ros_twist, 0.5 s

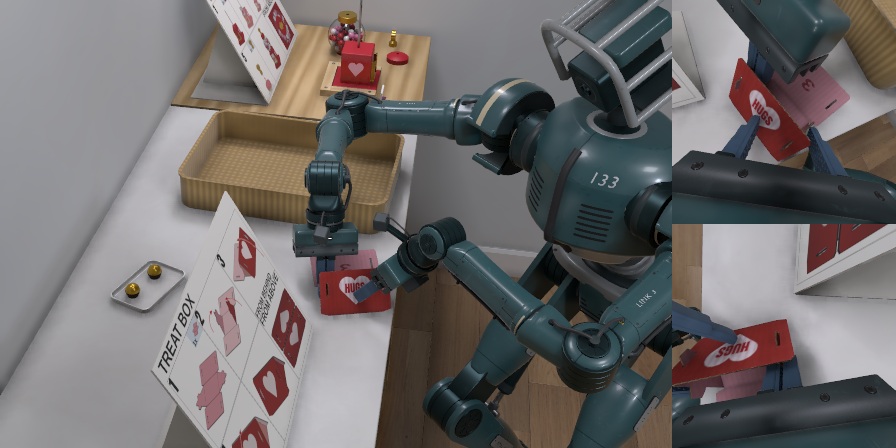R 469 -226 20, 16 25 -95, 87 -49 1, 1. L 403 -169 39, 12 -60 -79, -98 -19 -1, 65. Base. Camera 1348 852 1134, -52 -63 -57, -79 62 4

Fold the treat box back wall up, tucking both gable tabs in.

right_twist: {linear: {x: -0.001, y: -0.003, z: -0.001}, angular: {x: 0.00, y: 0.00, z: 0.01}}
right_gripper: {position: 0.000}
left_twist: {linear: {x: 0.003, y: 0.005, z: -0.001}, angular: {x: 0.01, y: 0.00, z: 0.00}}
left_gripper: {position: 0.065}
cmd_vel: {linear: {x: 0.000, y: 0.000}, angular: {z: 0.000}}
